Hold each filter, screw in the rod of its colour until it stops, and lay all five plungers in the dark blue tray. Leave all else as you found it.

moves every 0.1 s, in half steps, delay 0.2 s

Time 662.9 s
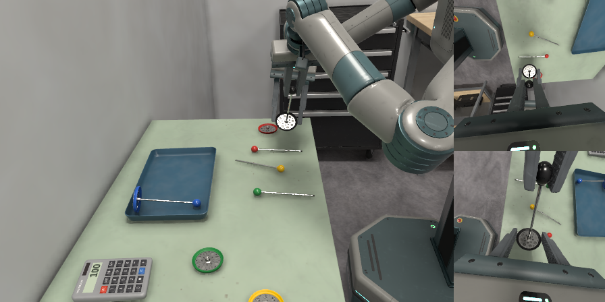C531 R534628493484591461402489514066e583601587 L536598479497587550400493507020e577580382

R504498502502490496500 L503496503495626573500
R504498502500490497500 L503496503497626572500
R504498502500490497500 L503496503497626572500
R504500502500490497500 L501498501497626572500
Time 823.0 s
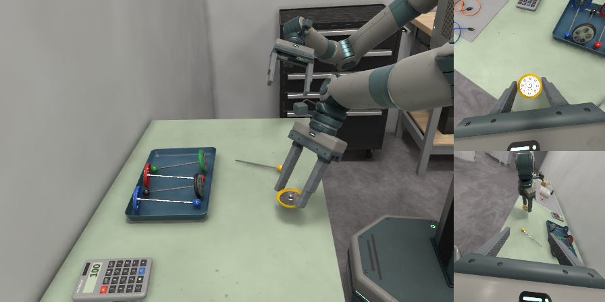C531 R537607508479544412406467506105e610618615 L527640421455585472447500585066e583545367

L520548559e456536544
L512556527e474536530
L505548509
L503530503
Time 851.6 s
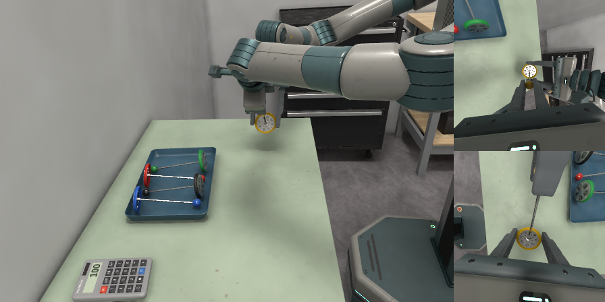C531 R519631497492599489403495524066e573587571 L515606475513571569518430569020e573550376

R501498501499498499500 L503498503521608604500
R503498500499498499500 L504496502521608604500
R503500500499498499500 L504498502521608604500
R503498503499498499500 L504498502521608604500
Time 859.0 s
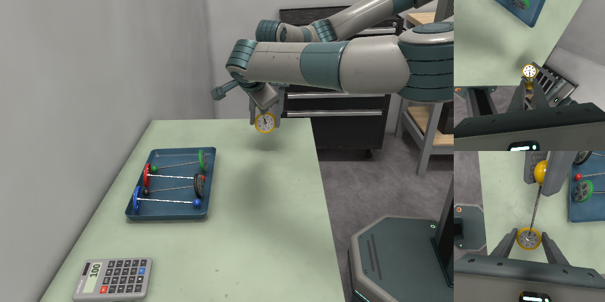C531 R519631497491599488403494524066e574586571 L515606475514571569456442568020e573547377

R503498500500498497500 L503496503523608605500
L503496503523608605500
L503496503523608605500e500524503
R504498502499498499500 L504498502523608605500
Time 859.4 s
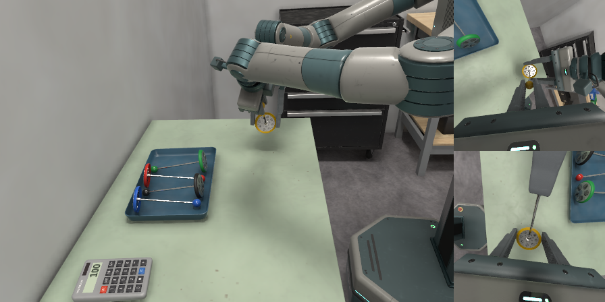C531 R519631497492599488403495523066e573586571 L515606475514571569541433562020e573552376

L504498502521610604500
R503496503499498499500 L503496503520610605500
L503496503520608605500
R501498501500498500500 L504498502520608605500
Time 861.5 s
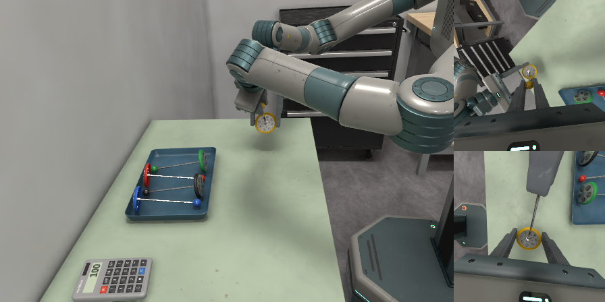C531 R519631497495599487402498520066e573586571 L515606475513571569457567440020e575568378

hold
L503494500
hold
hold
L504496502500500500513
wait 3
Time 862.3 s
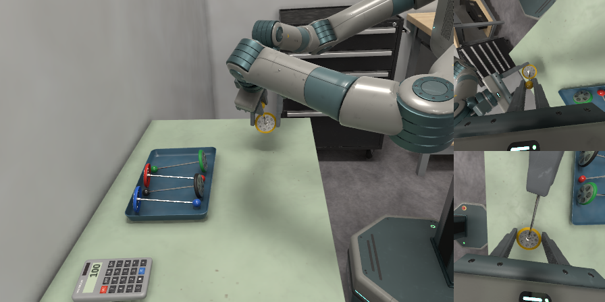C531 R519631497495599487402498520066e573586571 L515606475513571569457567440024e575567378

R503496500 L503498500498482483500
L501498501491450453500
L501498501485420423500e496482498
L503498503481402405500
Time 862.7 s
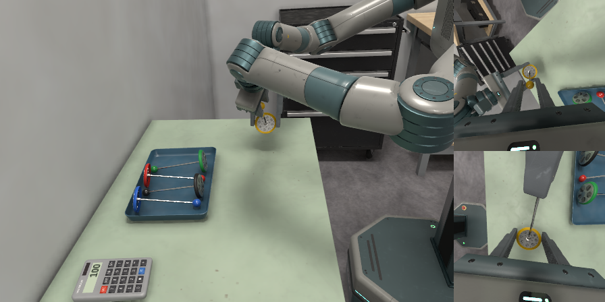C531 R519632497495599487402498520066e573586570 L515606475513571569463569437033e575567378

L504498502481396396500
R501498501501502501500 L504496502480394395500
L503498500479392393500e496476498
L503496500479392393500
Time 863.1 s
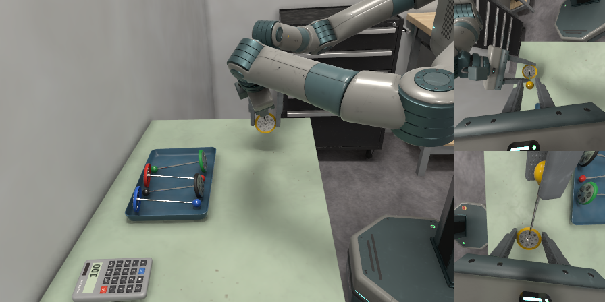C531 R519631497495599487402498520066e573586570 L515606475513571569538561431033e575564377

R503496503500502503500 L501498501480392395500
R503496503500502503500 L503498503480392395500
R503498503500502503500 L503498503480394395500e491472503
R504498502500502503500 L504498502480392395500
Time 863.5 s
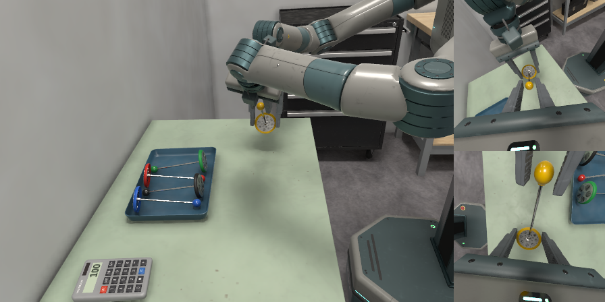C531 R519631497494599488402497522066e573586570 L515606475513571569595510471033e574560377

R503498500500502503500 L503496500480392395500
R503496500500502503500 L504496502479392396500
R501498501500502503500 L504496502479394396500
R503498503500504503500 L503498503479394393500
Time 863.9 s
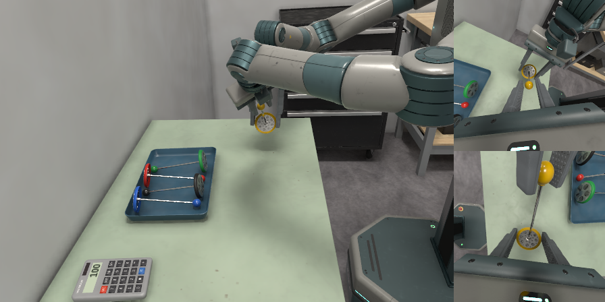C531 R519631497492599488403495523066e573587571 L515606475513571570582452533033e574555376

R503498503 L501498501479392393500
R503498503500502503500 L501498501479392393500e491472505
R503496500500502503500 L504498502479392396500
L504496502479392396500
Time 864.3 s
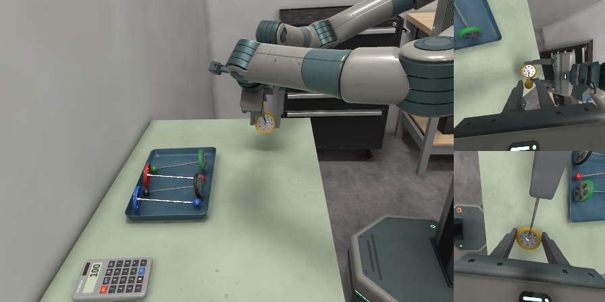C531 R519631497491599488403494525066e573587571 L515606475514571569508429570033e573551376

R504496502501502501500 L504496502479394396500
R503498503501502501500 L501496501480394395500
R503498503500502503500 L501498501480394395500
R501498501500502503500e501502499 L501498501479392393500e490464510
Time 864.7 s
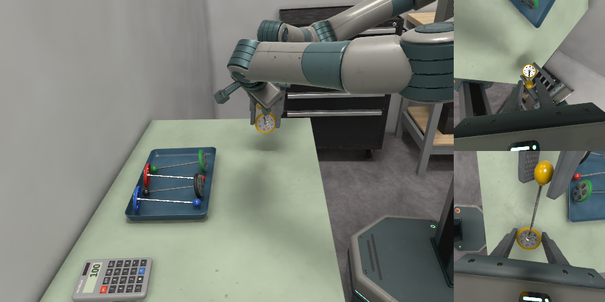C531 R519631497490599489404493526066e573587571 L515606475514571570429458556033e573546376

R501498501500502503500e503500497 L503498503479392393500
L504496502477392395500
R504496502500502503500 L504498502479394396500
L504498502479394396500
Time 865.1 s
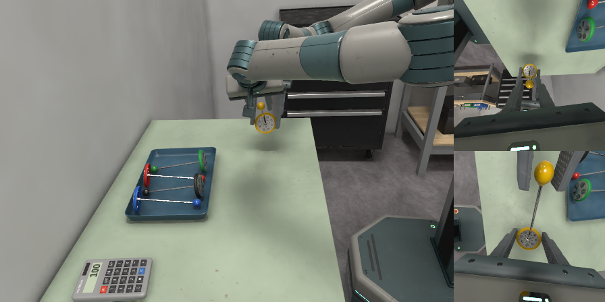C531 R519631497488599489404492527066e574588571 L515606475514570570402518501033e572540377

L501498501483410409500
L501496501489442442500
hold
L504498502499492493500
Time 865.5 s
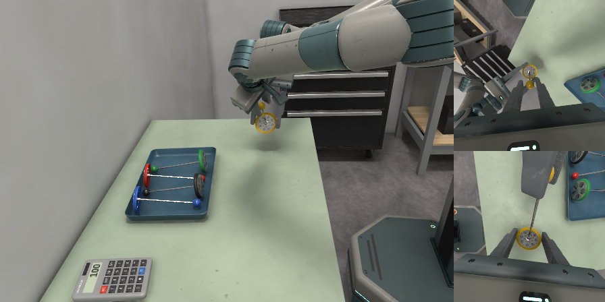C531 R519631497487599489404491527066e574588572 L515606475514570570442563448033e571534378

hold
hold
L501498501499500501467
hold
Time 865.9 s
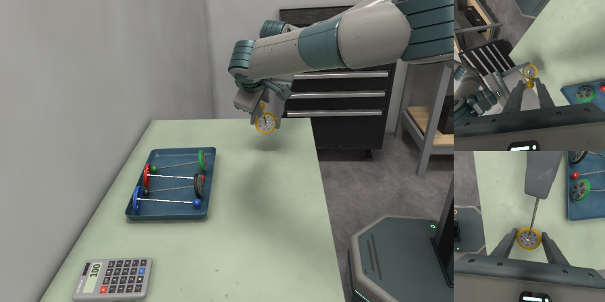C531 R519631497487599489404491527066e574588572 L515606475513570570450566443033e571533378

R501498501
hold
L504498502501504504500
L504496502506532530500
L504496502511566564500
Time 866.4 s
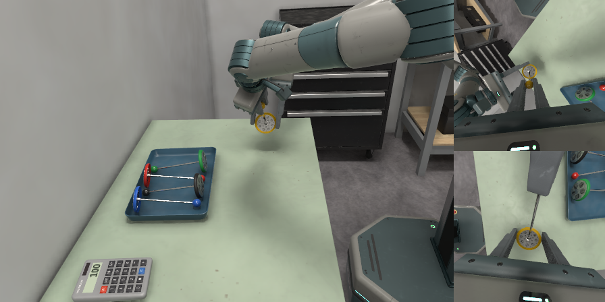C531 R519631497487599489404491527066e574588572 L515606475513571570450565443020e571533379

R504498502500498497500 L504496502517594591500
L504498502521604601500
R503498503500498497500 L504498502521606604500
R501498501499498499500 L503498503521608604500
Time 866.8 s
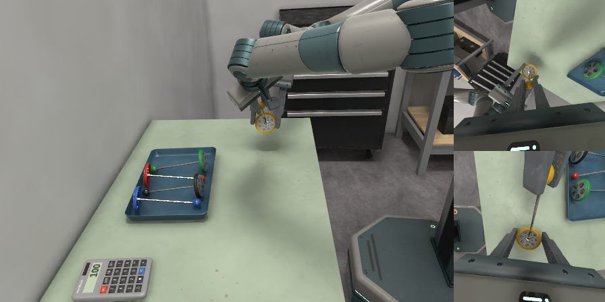C531 R519631497488599489404491527066e574588572 L515606475513571569414543473020e572536378

R501498501499498499500 L503496503520608605500
R503498503499498499500 L503498503521608604500
R503498503500498497500 L504498502521608604500e499530501
L504498502523608605500
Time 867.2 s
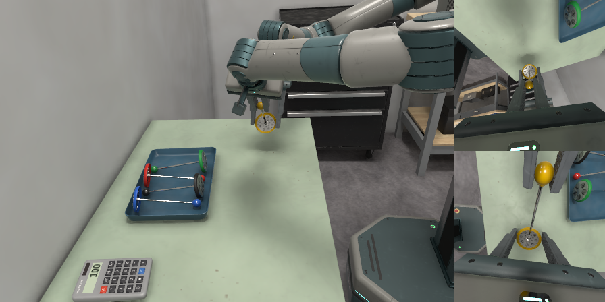C531 R519631497489599489404493526066e574587571 L515606475513571569407484534020e572542377

R503498500500498497500 L503496500521608607500
R501496501499498499500 L504494502521608607500
R501498501499498499500 L504496502520608605500
R503498503499498499500 L503498503521608604500
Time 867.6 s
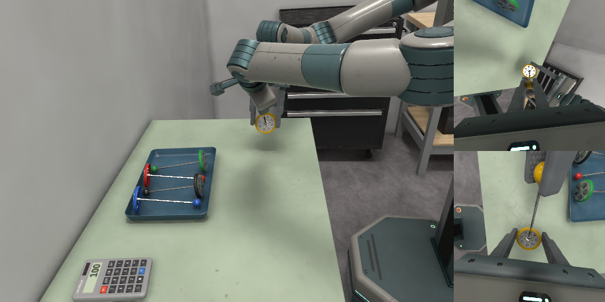C531 R519631497491599489403494525066e573588571 L515606475514571569469437571020e573548376

R503498503499498499500 L503498503521608604500e500530506
R501498501500498497500 L501498501521608604500
L503496500521608604500
R504500502500498497500 L504498502521608604500
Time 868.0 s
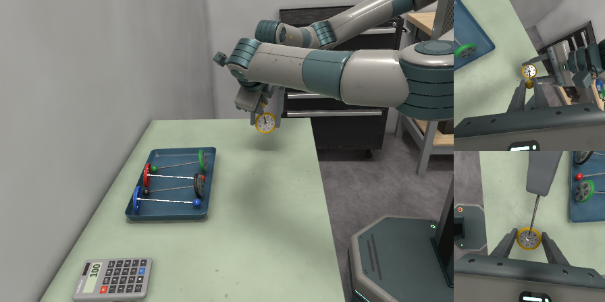C531 R519631497492599488403495524066e573587571 L515606475513571569553436556020e573553376

R504498502499498499500 L504498502521608604500
R503498503499496499500 L504496504521610604500e498526507
L504496502521610604500
R501498501499498499500 L504496502521610604500
